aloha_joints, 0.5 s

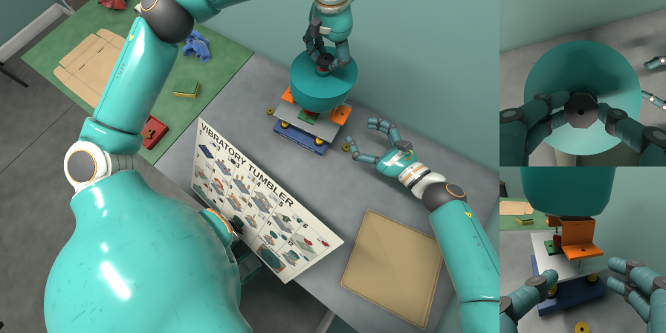R joints 105 66 -97 84 15 39 151, 612 -59 157, 18 95 -25, 98 -14 16, 53, tips 0 -36 145, 12 35 147, -12 34 146. L joints 130 48 -73 69 -81 100 -45, 601 100 308, 17 -2 -99, -10 -99 0, 26, tips 0 21 144, 12 -21 146, -12 -22 146. Torso joints 408. Base. Camera 239 -116 728, 14 31 -94, 75 -65 -10
[2.274, 0.842, -1.274, 1.198, -1.405, 1.754, -0.788, 0.20, 0.000, 0.021, 0.144, 0.012, -0.021, 0.146, -0.012, -0.022, 0.146, 1.839, 1.147, -1.699, 1.462, 0.256, 0.683, 2.635, 0.42, 0.000, -0.036, 0.145, 0.012, 0.035, 0.147, -0.012, 0.034, 0.146, 0.408, 0.000, 0.000, 0.000]

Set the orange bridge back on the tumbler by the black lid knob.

[2.271, 0.848, -1.272, 1.211, -1.405, 1.752, -0.783, 0.09, 0.000, -0.019, 0.120, 0.012, 0.014, 0.129, -0.012, 0.012, 0.130, 1.838, 1.148, -1.699, 1.464, 0.256, 0.682, 2.634, 0.42, 0.000, -0.036, 0.145, 0.012, 0.035, 0.147, -0.012, 0.034, 0.146, 0.408, 0.000, 0.000, 0.000]
